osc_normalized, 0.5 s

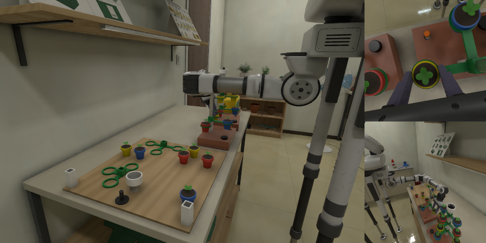R 597 -369 128, -41 -1 -91, -3 100 0, 49. Base. Camera 329 758 434, 37 -88 -30, -92 -39 1

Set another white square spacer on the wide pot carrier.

[0.035, 0.002, 0.077, 0.000, -0.001, 0.007, -0.09, 0.000, 0.000, 0.000]
